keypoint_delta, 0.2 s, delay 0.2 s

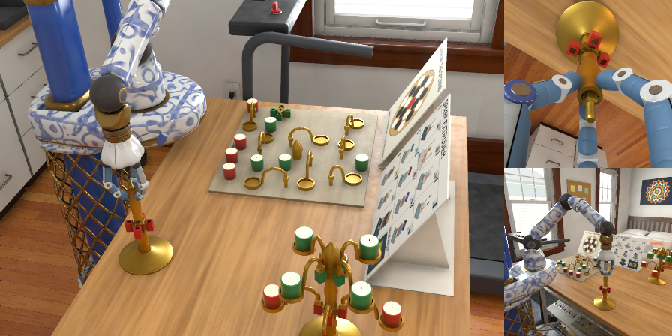R -325 854 1126, 2 100 -1, -16 0 -99, 18, tips 0 -16 146, 16 9 146, -14 8 146. Base. Camera 1050, -4 58 81, 100 6 0

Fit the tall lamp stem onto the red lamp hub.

R500511501501500503499499494t500499500i501501500m499500500 B500500500
